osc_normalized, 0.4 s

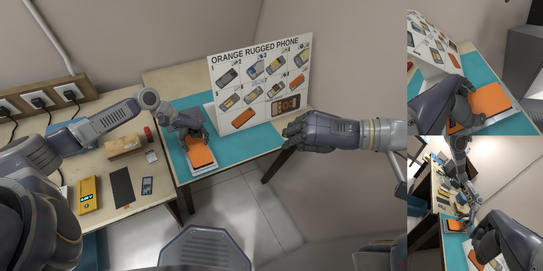R 349 -172 223, 23 40 -89, 11 90 43, 0, tips 21 44 80, 17 48 124, 6 43 74, -10 40 66, -22 39 60. L 433 69 41, -37 -21 -91, -47 88 -1, 38, tips 15 -11 124, 15 -82 125, 6 -45 63, -10 -43 56, -22 -42 50. Base. Head 6 56. Camera 104 7 603, 55 6 -83, 11 -99 0

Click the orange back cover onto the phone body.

[0.000, 0.000, 0.000, 0.000, 0.000, 0.000, 1.00, 0.000, 0.000, 0.000, 0.000, 0.000, 0.000, 0.000, 0.000, 0.000, 0.000, 0.000, 0.000, 0.000, 0.000, 0.000, -0.002, 0.004, -0.019, 0.000, 0.000, 0.000, 0.23, 0.000, 0.070, 0.004, -0.004, -0.073, 0.005, 0.000, 0.017, 0.058, 0.002, 0.009, 0.036, 0.005, 0.020, 0.052, 0.000, 0.000, 0.000, 0.000, 0.000]
